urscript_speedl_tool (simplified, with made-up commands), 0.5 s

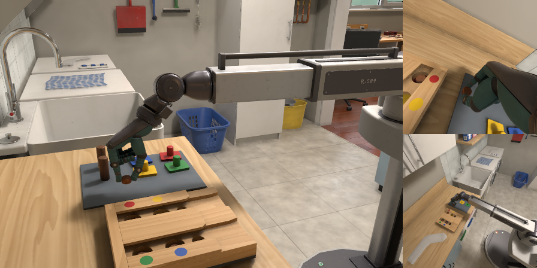R -173 395 711, 5 97 -25, -98 -1 -20, 2, tips 15 31 122, 16 64 123, 7 32 77, -8 29 70, -16 31 60. Base. Camera 1339, 0 38 93, 100 0 0

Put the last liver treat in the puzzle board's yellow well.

speedl(in_tool([0.176, -0.106, 0.036, 0.06, 0.00, -0.22]), a=5)
rq_move(255)
set_thumb([0.000, 0.000, 0.000])
set_index([0.000, 0.000, 0.000])
set_middle([0.001, 0.000, -0.007])
set_ring([0.000, 0.000, -0.007])
set_little([-0.001, 0.000, -0.003])
set_base([0.000, 0.000, 0.000])
